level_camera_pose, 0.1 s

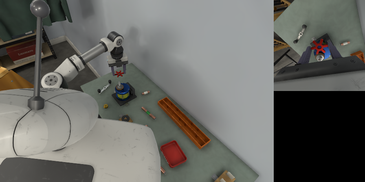R -116 676 765, -1 100 0, 96 1 27, 57. Camera 826, -1 74 67, 100 1 0
R471669441499600500596501527057

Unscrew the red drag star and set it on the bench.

R470678449500600501599500511044
